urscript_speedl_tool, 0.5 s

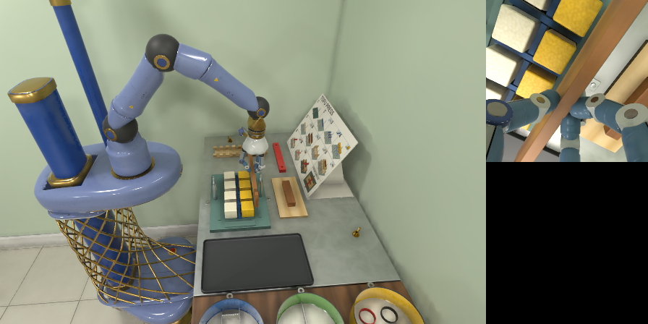R 25 669 841, -6 100 0, 100 6 7, 7, tips 0 -15 147, 6 7 143, -6 7 143. Base. Camera 817, -1 60 80, 100 2 0

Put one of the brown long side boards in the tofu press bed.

speedl(in_tool([-0.014, 0.004, 0.035, 0.00, 0.00, 0.00]), a=5)
rq_move(255)
set_thumb([0.000, 0.000, 0.000])
set_index([0.000, 0.000, 0.000])
set_middle([0.000, 0.000, 0.000])
set_base([0.000, 0.000, 0.000])
